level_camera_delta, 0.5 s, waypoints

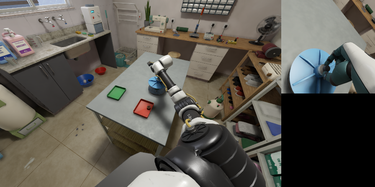R 154 509 685, 0 100 0, 9 0 100, 6, tips 11 32 124, 18 61 125, 7 45 62, -11 43 56, -22 42 51. Base. Head -38 45. Camera 1493, 1 72 70, 100 -1 0

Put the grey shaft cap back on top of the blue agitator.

R501479501499499500506t503496500i497505500m500498508r501497508l501497508 B500500500 E500500
